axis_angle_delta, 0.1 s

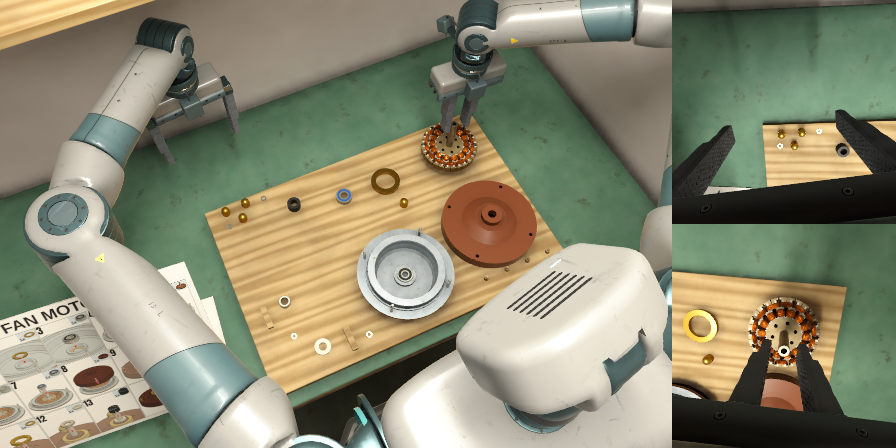R 604 -282 136, 0 0 -100, -7 -100 0, 32. L 747 200 178, 0 0 -100, 11 -99 0, 128. Base. Camera 21 214 1128, 42 -16 -89, -41 -91 -3

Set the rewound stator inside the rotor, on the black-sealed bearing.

right position: 0.1 0.0 -3.6; rotation: -0.42 -0.89 0.17 0.1
left position: 0.0 0.0 0.0
base: 0.0 0.0 0.0
